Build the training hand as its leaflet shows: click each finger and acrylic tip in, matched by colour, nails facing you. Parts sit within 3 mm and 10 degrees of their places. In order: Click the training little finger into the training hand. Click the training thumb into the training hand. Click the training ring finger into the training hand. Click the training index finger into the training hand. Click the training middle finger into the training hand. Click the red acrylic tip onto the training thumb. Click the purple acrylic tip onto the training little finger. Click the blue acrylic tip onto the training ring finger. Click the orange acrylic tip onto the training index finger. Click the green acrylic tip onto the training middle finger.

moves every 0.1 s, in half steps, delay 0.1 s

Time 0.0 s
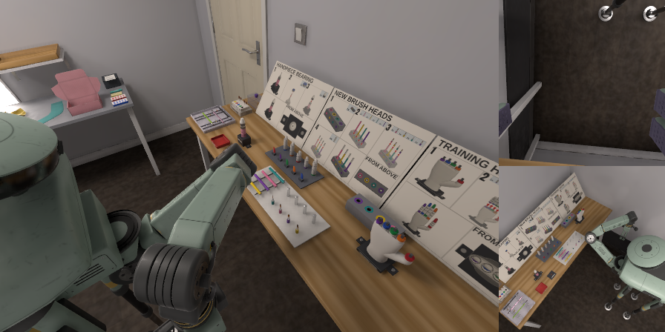C542 R477631283500600500440500580120e486602367

hold
R500496500
R500482500e500482500
R500464500e500464500
R498450499e500452500
R500444500e498450499
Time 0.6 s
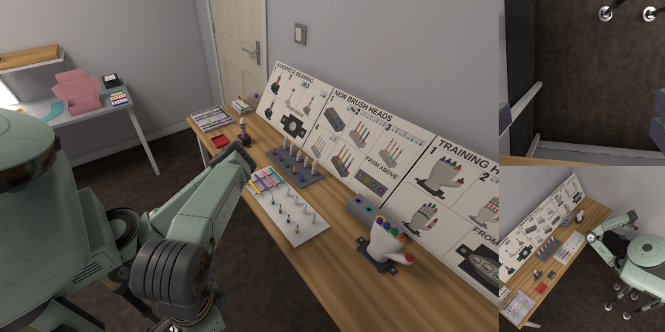C542 R477628283500600500440500580120e486599367

R500448500e498452499
R500458500e500456500
R500458500e500456500
R500462500e502460501
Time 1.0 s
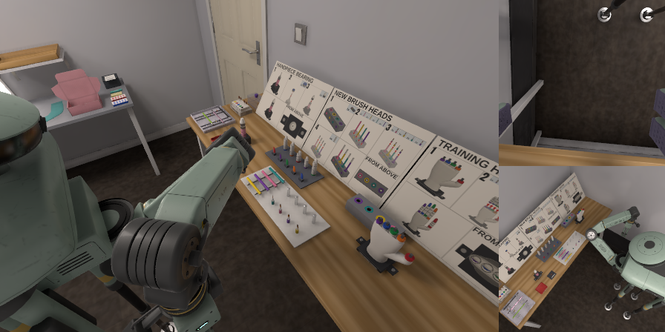C542 R477617283500600500440500580120e485589367

R500472500e503466502
hold
hold
hold
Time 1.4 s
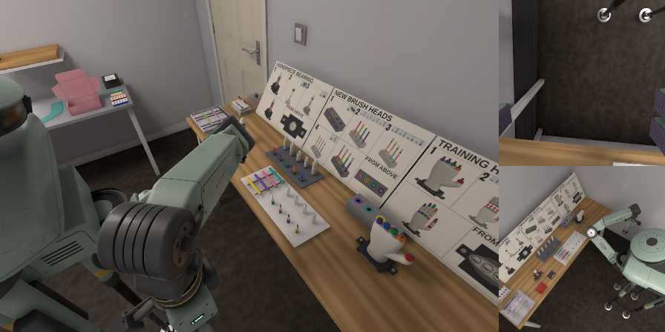C542 R477611283500600500440500580120e486582367

hold
hold
R500500500 B502499500
B509496500
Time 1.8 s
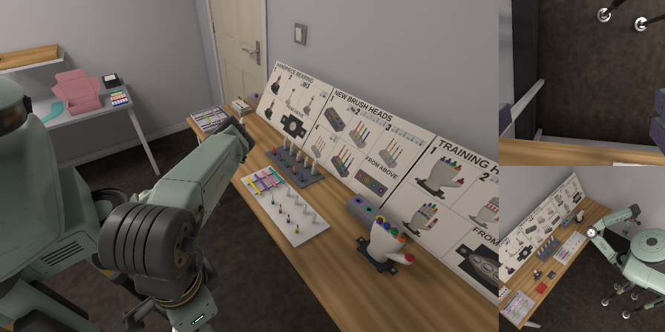C542 R477611283500600500440500580120e486582367

B522490500
B535484500
B546479500
B554476500
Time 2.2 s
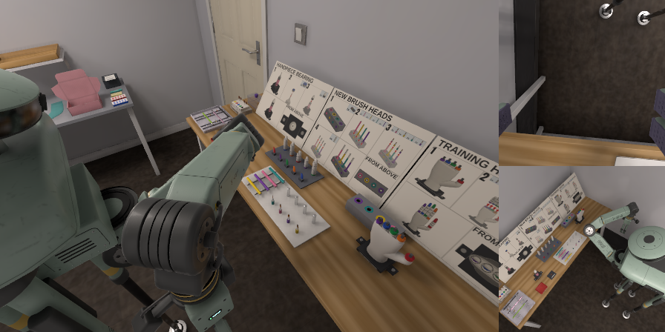C542 R485611285500600500440500580120e494582369

B558474500
B560474500
B556475500
B552477500
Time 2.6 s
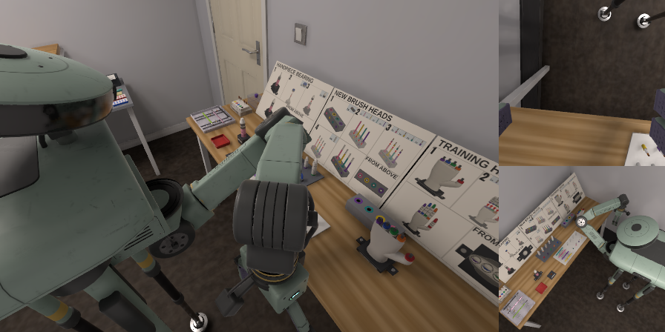C542 R510612291500600500440500580120e519582375

B543481500
B533485500
B519491500
B507497500
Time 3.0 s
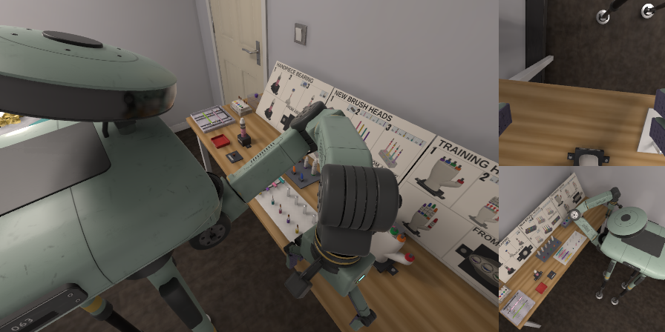C542 R531612295500600500440500580120e539582379

hold
hold
hold
hold
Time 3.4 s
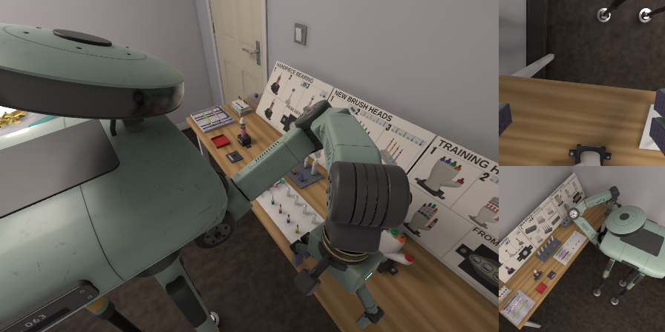C542 R532611295500600500440500580120e541582380

hold
R502502517500490500460
R506506538500480500460
R508510565500474500460
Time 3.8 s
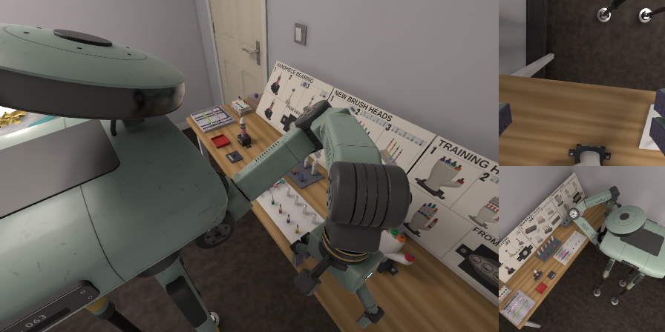C542 R532612296500600500439500579119e540582381

R510514584500474500460
R514516599500474500460
R516516606500476500460e424520598
R515516608502476501460e408510595
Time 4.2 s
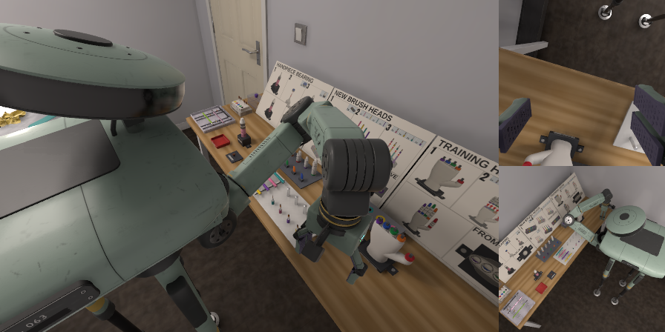C542 R534614313500600499425501566088e533588396

R513516609502474501460e390500589
R515518611502474501460e383500579
R515518611503474500500e386502565
R515516611503474500500e387504554
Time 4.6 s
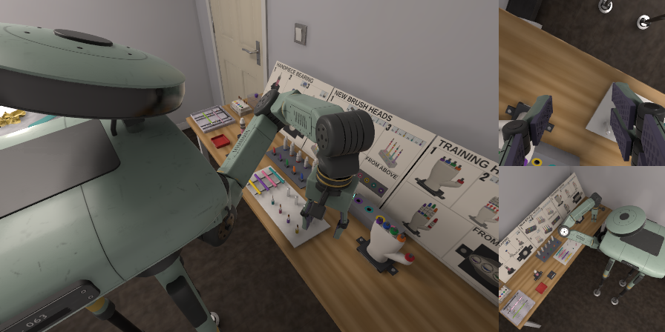C542 R538618335500600499414500552051e511589415

R516516609500476500500e391506542
R515516608500476500500e394502532
R515516608503476500500e404498522
R515516608503474500500e416504516
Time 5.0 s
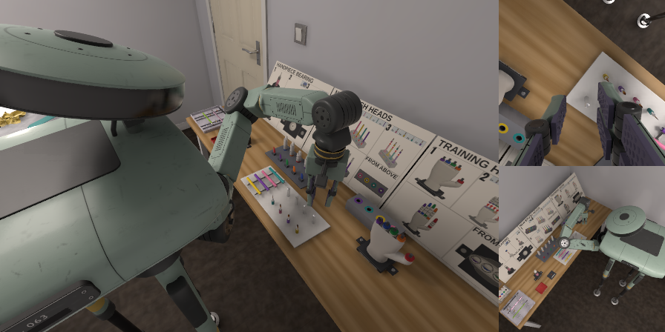C542 R541621358500600499407500536030e489591425

R516516606501474498500e421496507
R516518609501474498500e429498503
R515516611503474500500e448508505
R516518609502476501500e467520507
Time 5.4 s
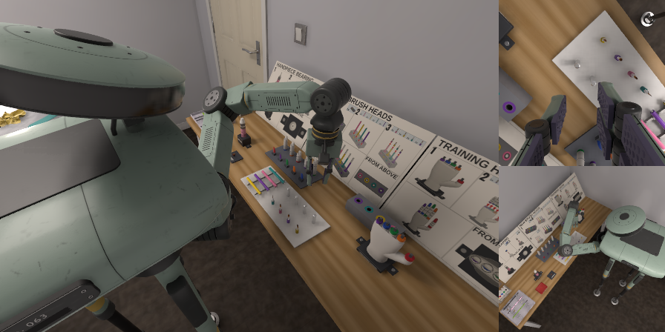C542 R544625380500600499402500518030e472591427

R518518610500476500500e463500499
R516518606501476498500e463484492
R516514609503474500500e477488494
R516516606503474500500
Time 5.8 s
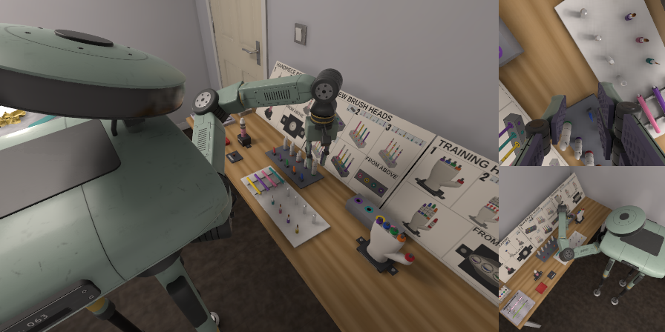C542 R547629403500600499400500500030e464592428

R517518612503474500500
R518518610503474500500
R519518606501476498500
R518524600501476498500
